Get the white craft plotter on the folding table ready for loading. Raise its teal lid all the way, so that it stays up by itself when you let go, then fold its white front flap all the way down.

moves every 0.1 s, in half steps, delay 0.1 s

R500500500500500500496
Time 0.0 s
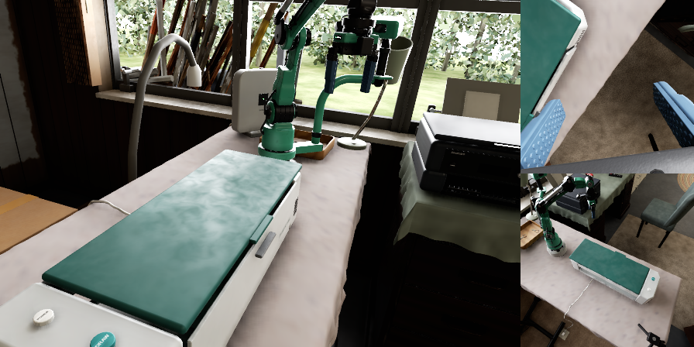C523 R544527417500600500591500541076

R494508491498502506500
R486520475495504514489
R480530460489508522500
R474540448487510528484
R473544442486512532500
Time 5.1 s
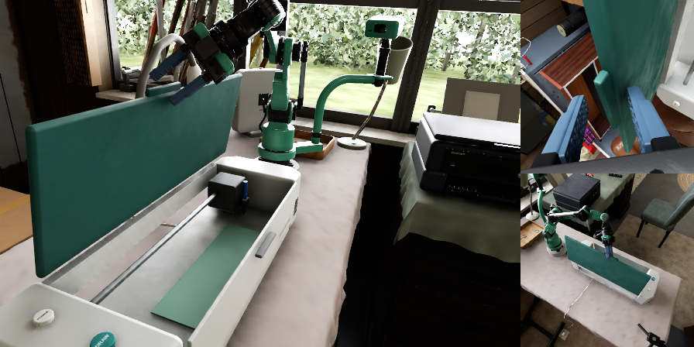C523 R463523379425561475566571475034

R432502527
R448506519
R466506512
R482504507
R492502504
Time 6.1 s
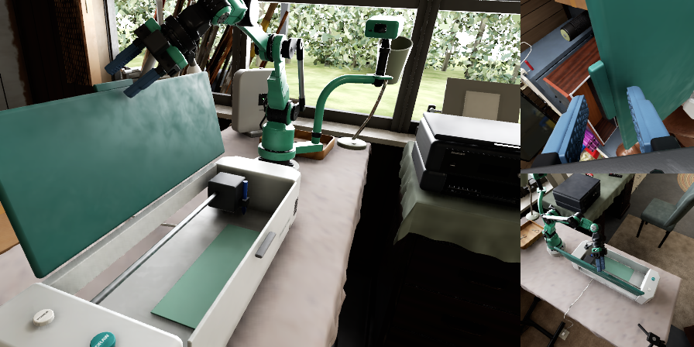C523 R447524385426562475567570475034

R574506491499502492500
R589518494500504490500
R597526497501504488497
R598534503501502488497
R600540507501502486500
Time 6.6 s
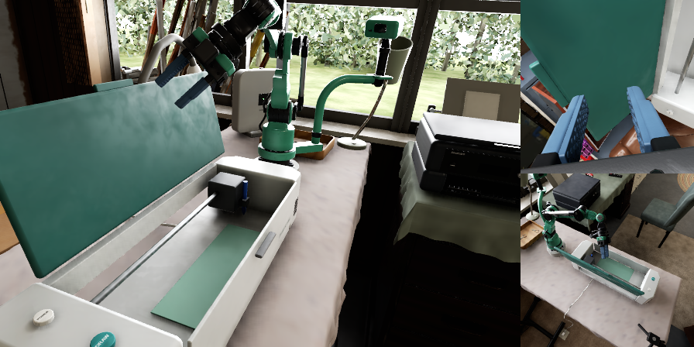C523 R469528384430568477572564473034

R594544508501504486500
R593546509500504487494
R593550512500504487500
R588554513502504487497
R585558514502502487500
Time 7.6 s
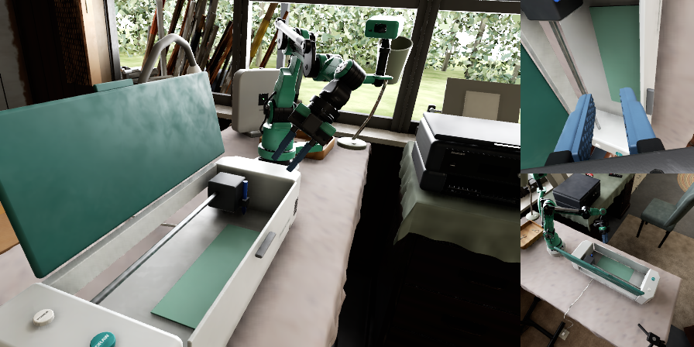C523 R515557390446582481582548469022

R523562502500502490500
R504546498500502493500
R497524498
hold
R498500499
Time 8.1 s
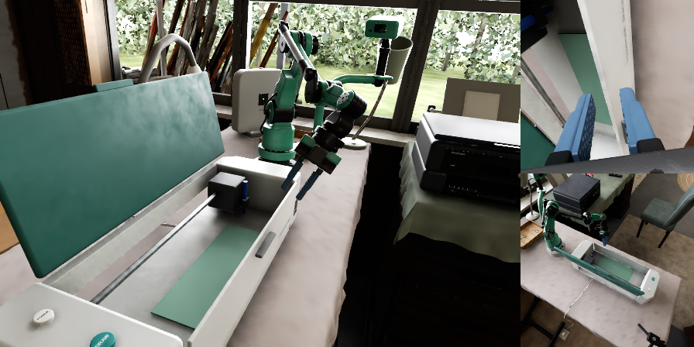C523 R519570390451585482585542468022

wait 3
R491516498
R482532494
R478536493
R483532492
R503520492502500504500
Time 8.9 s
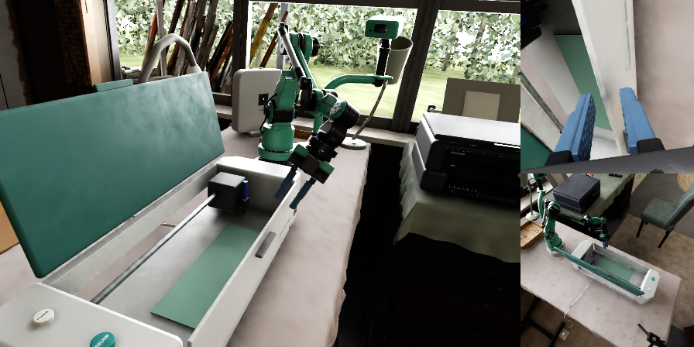C523 R515575389451585482585542468022

R523510490503500510500
R538510486505500514500
R546518482507500518500
R550532480509500522500
R550542480510500523500
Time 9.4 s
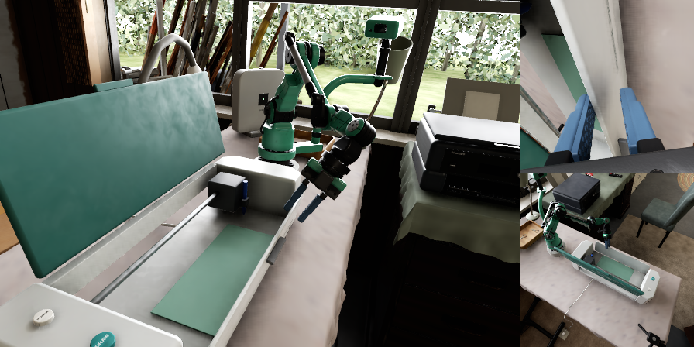C523 R522579386443581485580551469022

R545552484509500522500
R537556488509500522500
R524552491507500520500
R515546494505500516500
R507534498504500511500
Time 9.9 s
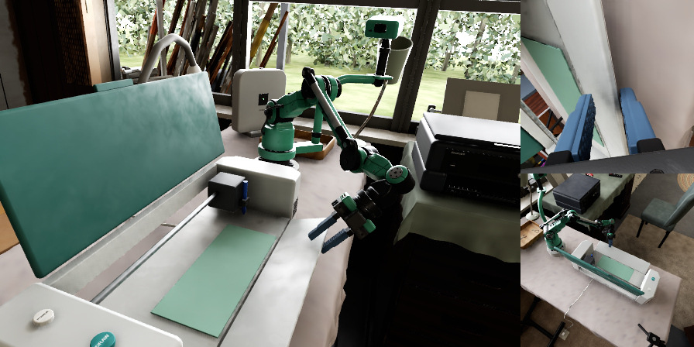C523 R532592382427568491568569474022

R503524500504500508500
R500512500
R500504500
hold
hold
R509488494
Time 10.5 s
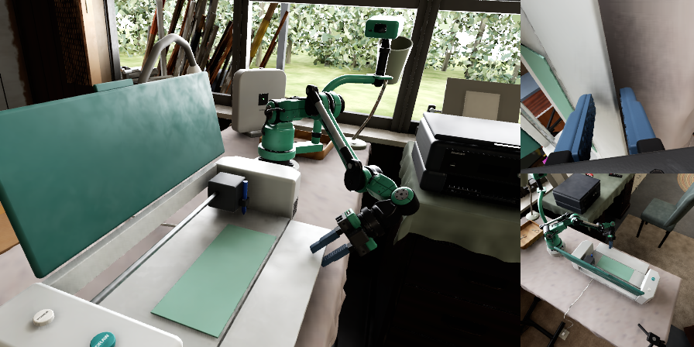C523 R533598382423563493563574476022

R519474492500500500526
R524456491
R524440491500500500540
R518424493500500500540
R510414497500500500538
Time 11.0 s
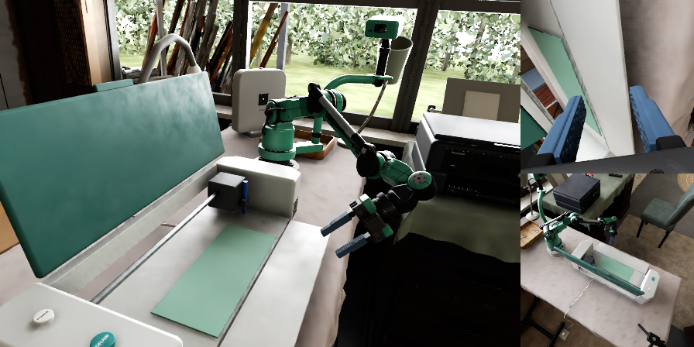C523 R538587380423564493563574476049

R503412500
R497422500
R494438501
R496454502
R499476502
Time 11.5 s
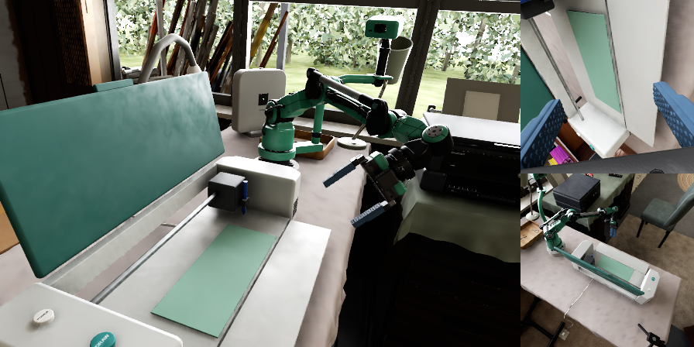C523 R538567380423564493563574476076

hold
hold
hold
hold
hold
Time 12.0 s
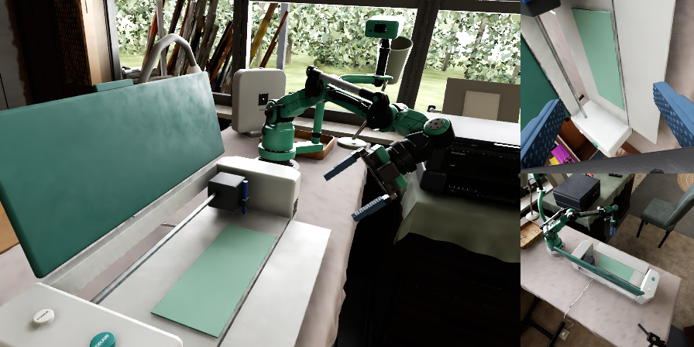C523 R538565380423564493563574476076

hold
hold
hold
hold
hold
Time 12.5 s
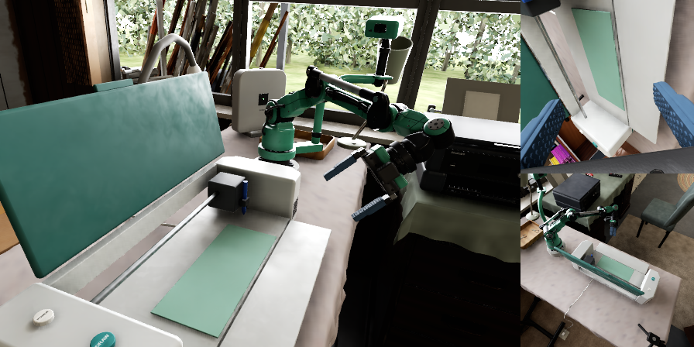C523 R538565380423564493563574476076

done
